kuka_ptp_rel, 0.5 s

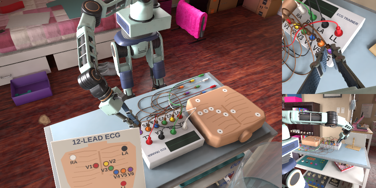R joints 69 89 68 57 142 -62 101, 609 -306 111, 38 48 -79, 76 -64 -3, 13. Torso joints 422. Base. Camera 1157 -542 860, -65 31 -69, 43 90 0

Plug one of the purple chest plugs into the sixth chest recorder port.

PTP_REL {A1 -0.35, A2 1.14, A3 -0.32, A4 -0.85, A5 -0.23, A6 0.38, A7 -0.76}
GRIP(0.2)
